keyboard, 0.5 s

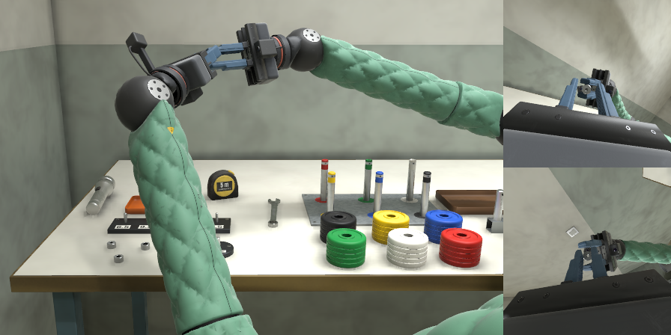R -71 70 989, -86 5 -52, 22 93 -28, 16. L -85 65 968, 37 -29 89, 83 -33 -45, 34. Camera 421, 0 27 96, 100 0 0

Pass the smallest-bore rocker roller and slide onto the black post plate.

R> d3 f21 w15 i8 q1 l3 x7 L> a23 r5 s38
